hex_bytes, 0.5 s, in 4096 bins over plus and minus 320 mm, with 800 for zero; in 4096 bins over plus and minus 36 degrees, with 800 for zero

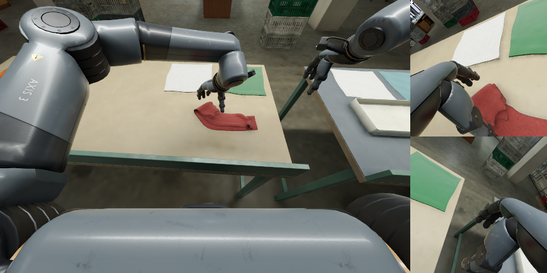R 364 302 410, 0 100 -1, 33 0 94, 70, tips 17 4 123, 27 90 125, 6 90 124, -16 90 121. L 37 426 446, 2 100 -4, 58 -4 -82, 96, tips 17 13 122, 29 -106 123, 6 -107 125, -18 -106 121. Base. Head 0 58. Camera 1302, 0 85 53, 100 0 0

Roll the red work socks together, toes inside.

8008008008008008004558008008008008008008008008008008008007DD7367EE75B7FC8CE000800800800800800800800800800800800800800800800800800
